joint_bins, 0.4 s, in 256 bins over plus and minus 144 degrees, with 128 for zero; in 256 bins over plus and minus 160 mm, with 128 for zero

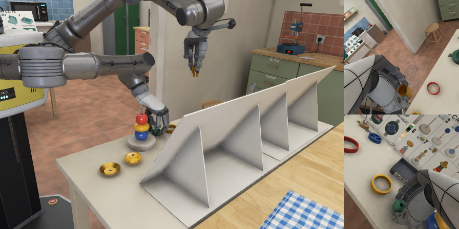R joints 101 4 -81 69 -119 81 -91, 576 245 21, 0 0 -100, 100 1 0, 27, tips 14 25 134, 26 68 136, 7 68 136, -11 44 71. L joints 128 45 -137 70 132 -107 157, 652 375 249, 1 0 -100, 72 -69 0, 20, tips 15 -28 134, 26 -64 136, 7 -65 135, -11 -47 60. Torso joints 636. Base. Camera 1055 -493 473, -45 80 -40, 86 51 5

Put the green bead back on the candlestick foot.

128 128 128 128 128 128 128 25 129 133 127 128 125 128 128 126 127 128 128 124 128 128 128 128 128 128 128 13 128 128 128 128 128 128 128 128 128 128 128 128 128 128 128 128
